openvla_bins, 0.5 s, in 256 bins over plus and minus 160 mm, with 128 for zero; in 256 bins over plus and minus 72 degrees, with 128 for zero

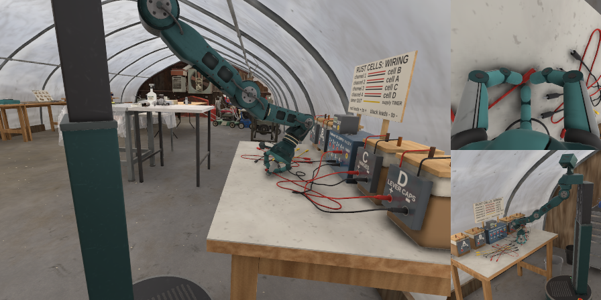R 188 89 950, -31 71 64, 49 -45 74, 17, tips 0 -16 137, 14 8 137, -15 9 136. Base. Camera 327, 2 -97 -25

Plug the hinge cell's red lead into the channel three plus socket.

128 128 127 128 128 128 15 128 128 127 127 128 127 133 126 128 128 128 128
